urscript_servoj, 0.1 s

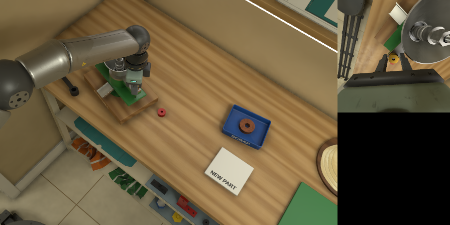R joints 7 51 -2 64 1 66 -133, 694 -94 143, -1 0 -100, 83 56 0, 36. Torso joints 578. Base. Camera 225 -476 1052, 44 23 -87, 60 -79 10
servoj([0.1265, 0.8834, -0.0317, 1.1117, 0.0256, 1.1516, -2.3175])
rq_move(172)
set_torso([0.578])
set_base([0.000, 0.000, 0.0000])

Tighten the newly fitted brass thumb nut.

servoj([0.1714, 0.8845, 0.0550, 1.1102, -0.0502, 1.1520, -2.6515])
rq_move(255)
